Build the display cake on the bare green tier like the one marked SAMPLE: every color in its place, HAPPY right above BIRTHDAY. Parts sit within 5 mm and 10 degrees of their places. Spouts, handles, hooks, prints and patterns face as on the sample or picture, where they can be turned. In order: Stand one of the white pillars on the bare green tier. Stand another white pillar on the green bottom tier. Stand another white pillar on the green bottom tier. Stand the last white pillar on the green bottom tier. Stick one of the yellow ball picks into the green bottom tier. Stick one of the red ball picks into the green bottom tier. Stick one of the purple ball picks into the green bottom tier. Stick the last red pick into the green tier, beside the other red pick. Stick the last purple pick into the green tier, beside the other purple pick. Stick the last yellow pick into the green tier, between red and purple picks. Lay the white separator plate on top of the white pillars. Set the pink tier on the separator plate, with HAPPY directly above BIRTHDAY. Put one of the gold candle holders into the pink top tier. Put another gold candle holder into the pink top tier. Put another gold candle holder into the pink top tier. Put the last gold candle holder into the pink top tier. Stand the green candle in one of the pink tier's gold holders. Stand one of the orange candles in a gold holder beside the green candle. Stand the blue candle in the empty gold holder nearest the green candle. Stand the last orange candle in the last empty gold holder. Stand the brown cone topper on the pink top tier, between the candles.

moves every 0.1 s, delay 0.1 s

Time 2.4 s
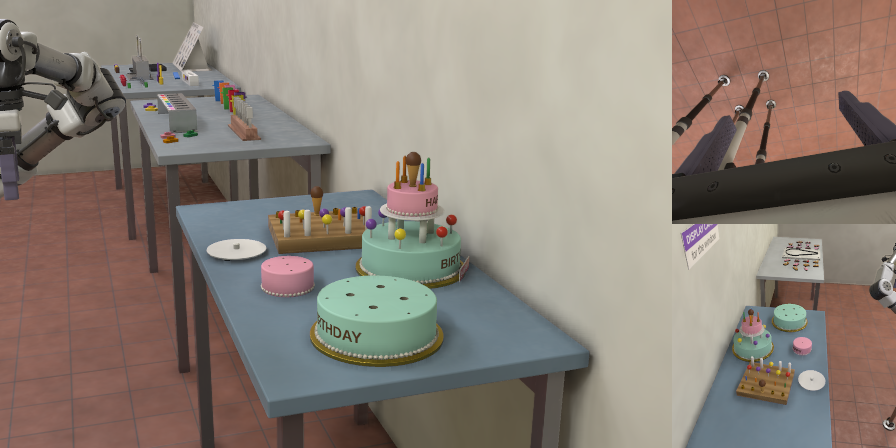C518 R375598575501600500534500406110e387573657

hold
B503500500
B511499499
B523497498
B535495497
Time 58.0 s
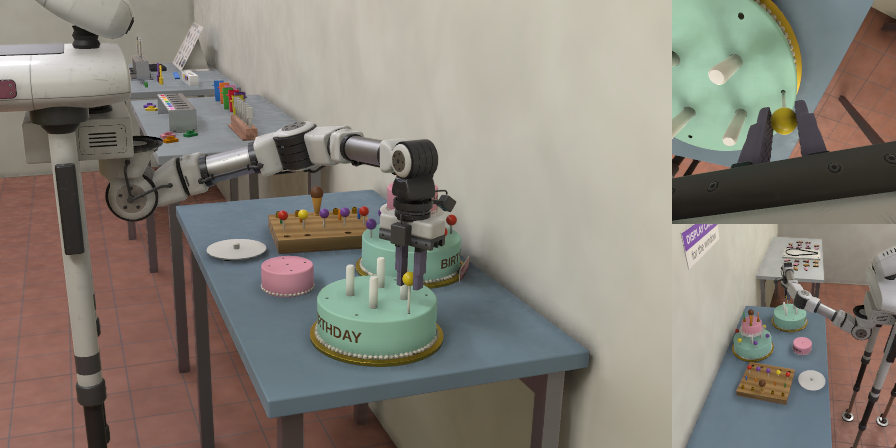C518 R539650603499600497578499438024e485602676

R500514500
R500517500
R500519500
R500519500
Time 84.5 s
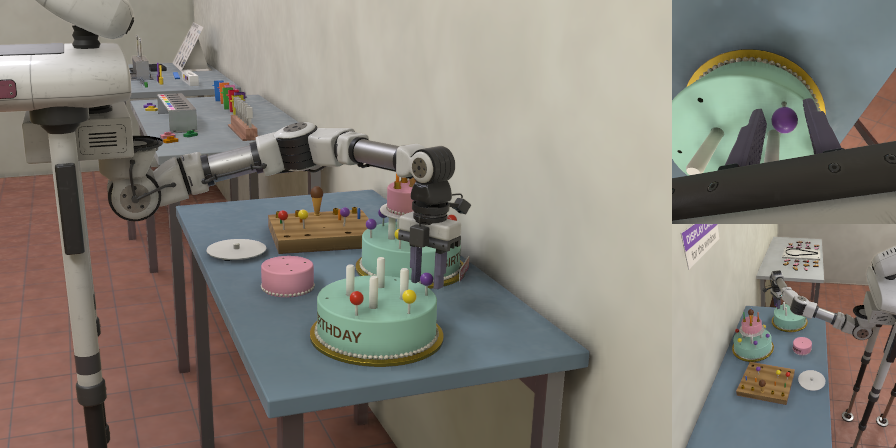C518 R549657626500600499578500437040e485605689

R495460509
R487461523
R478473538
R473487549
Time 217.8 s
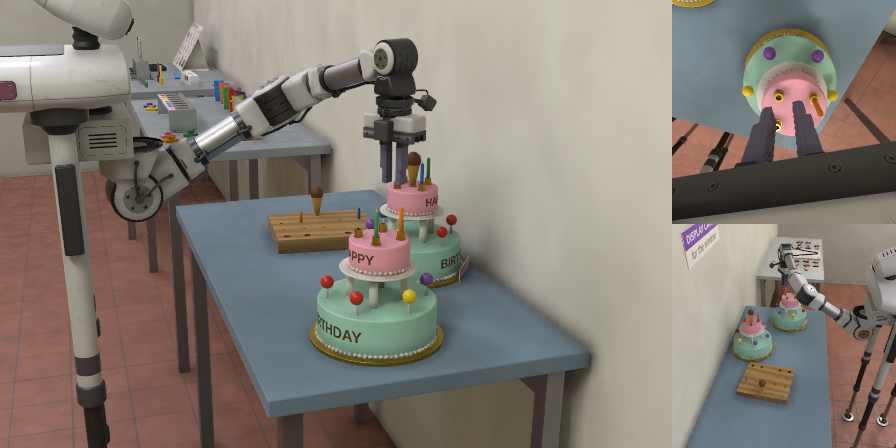C518 R531610637501600500578499438020e473582696

R487516555
R487515555
R487515555
R487515554
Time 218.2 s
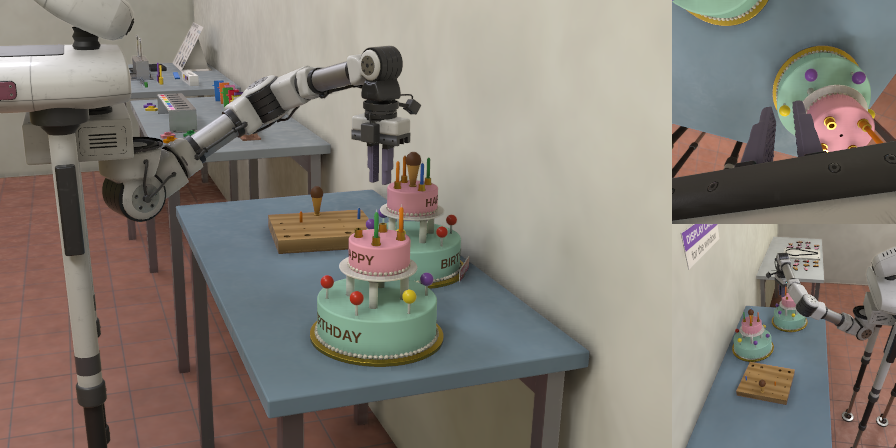C518 R526616659501600500578499438020e466585717

R487516555
R488516555
R489515555
R490515555
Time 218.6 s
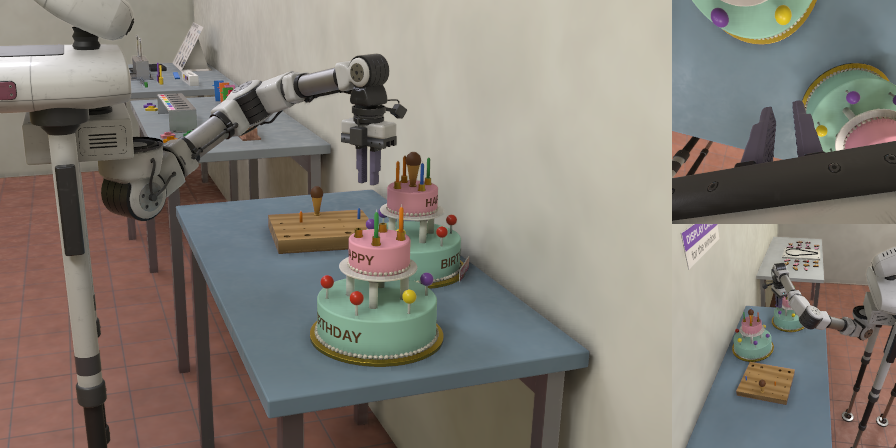C518 R520623681501600500578499438020e455590733

R491516555e471510527
R492516555
R493516556
R494515556
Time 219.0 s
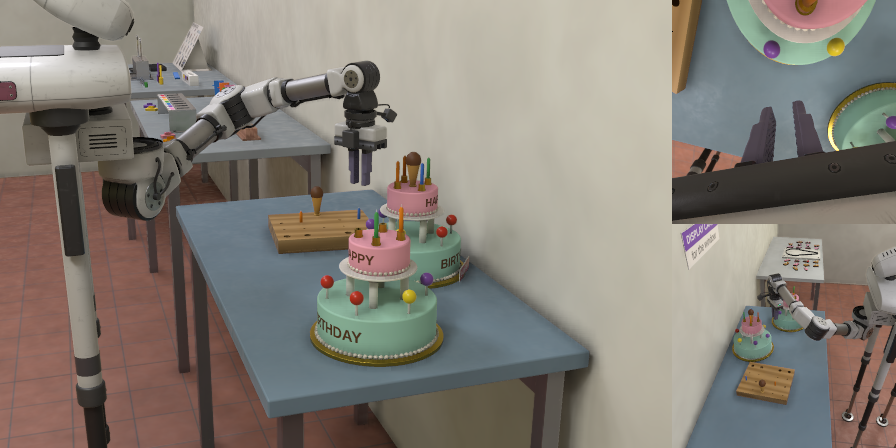C518 R517629703501600500578499438020e443594745

R496516556
R497516556
R499516556e481503510
R500516556e482497507
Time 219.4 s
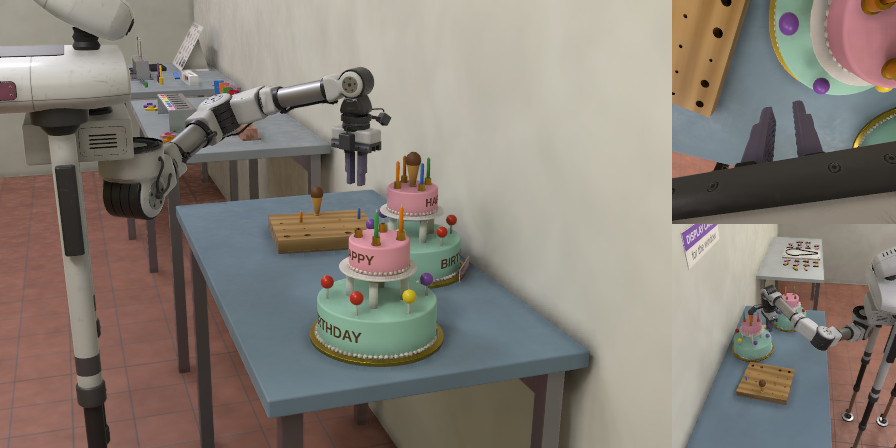C518 R515635725501600500578499438020e434600752

R501514556501500500500e487499505
R502515556
R504516556
R505516556
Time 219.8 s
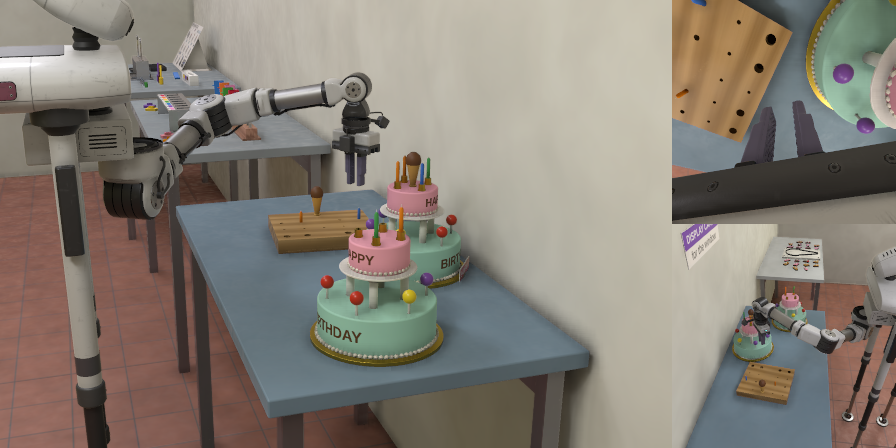C518 R515641748500600500578500438020e428601755

R505515555
R505517555
R505520554
R505527549
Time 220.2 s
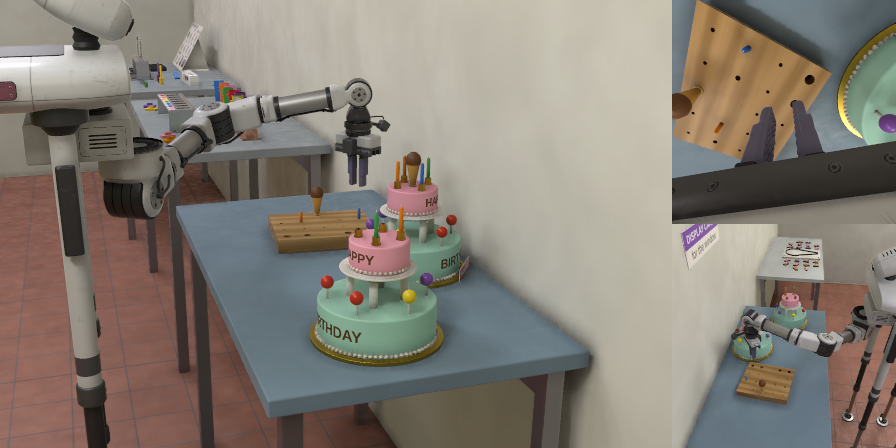C518 R517648770500600500578500438020e429606756

R504536541
R503543528
R502545515501500500500
R501540504
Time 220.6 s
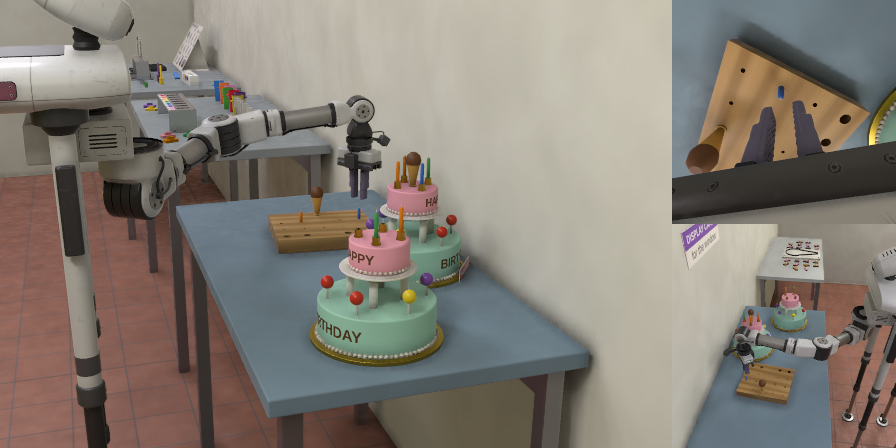C518 R518662785500600500578500438020e433613756

R501530500
R500518500
hold
R500501500
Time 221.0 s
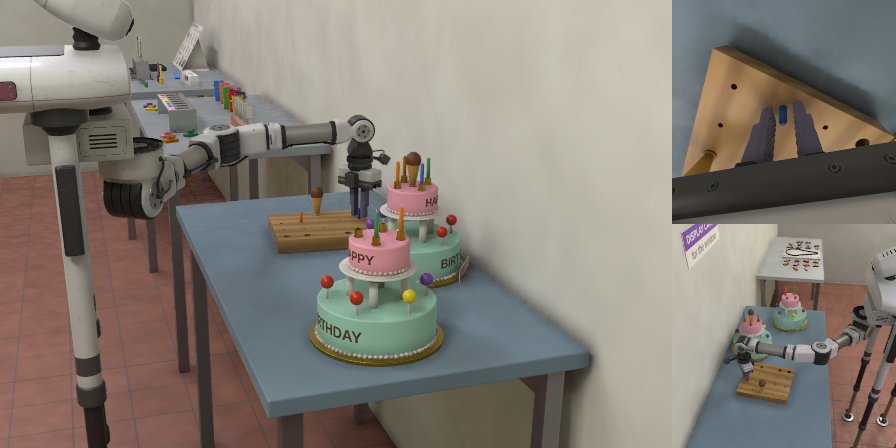C518 R518673785500600501578500438020e433619757

hold
hold
R500500500500500500480
hold
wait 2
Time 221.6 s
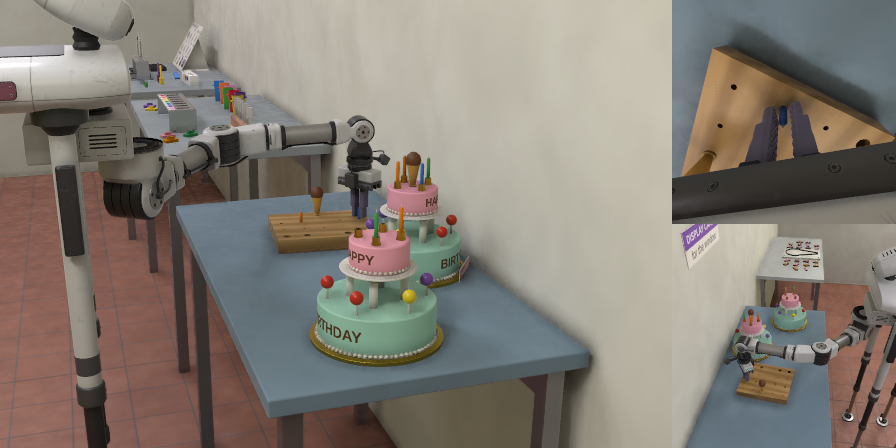C518 R518673785500600501578500438008e433620757

hold
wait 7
R500494500
R500484500
R500469500
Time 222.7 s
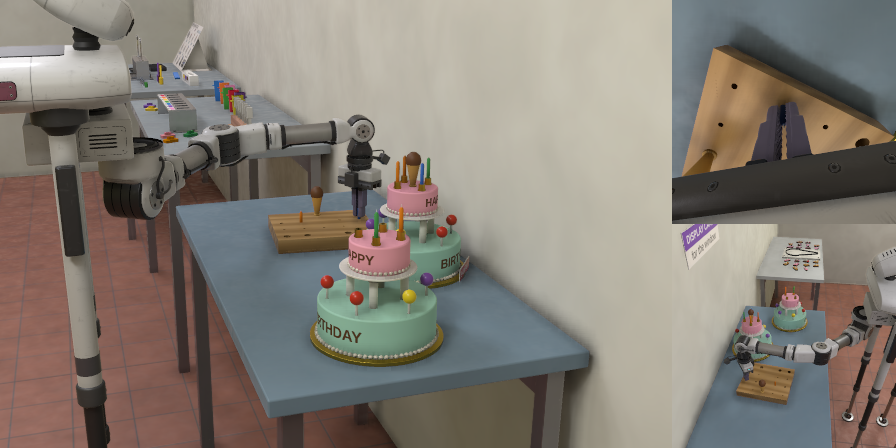C518 R518672785500600501578500438007e433619757

R500457499
R498451492
R495452478
R491460463
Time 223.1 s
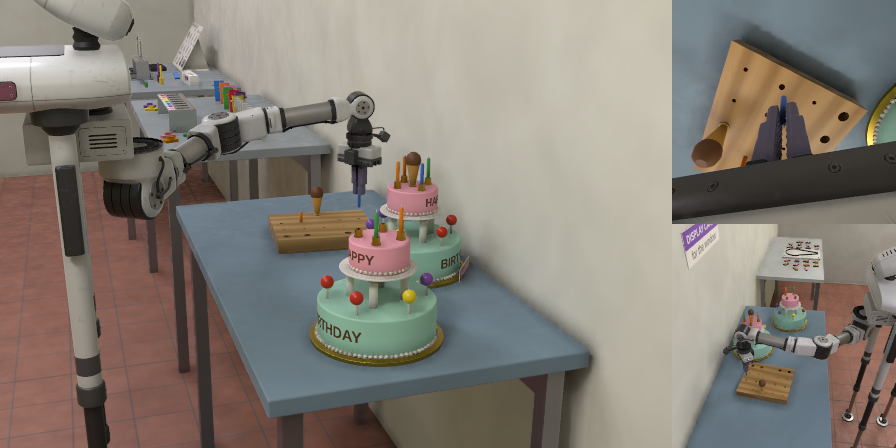C518 R517655783500600501578500438007e433612755

R488470452
R487480446
R486485443
R486488442
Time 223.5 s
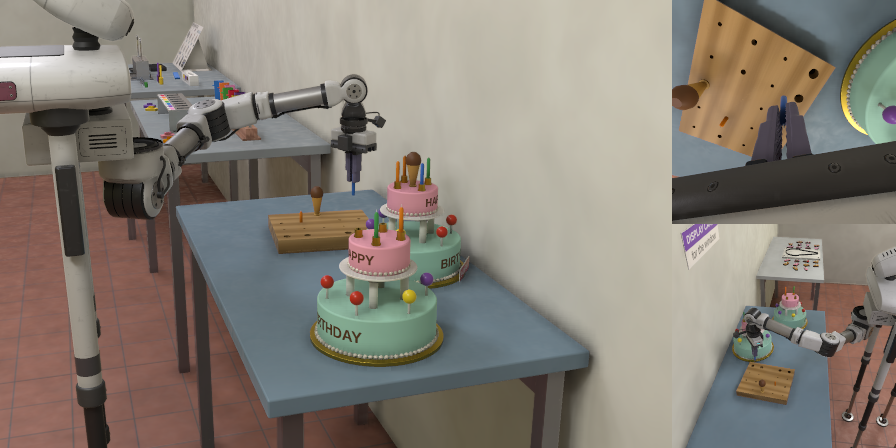C518 R513644764501600502578501438007e426604756

R487488442
R488488442
R489488441
R491488440
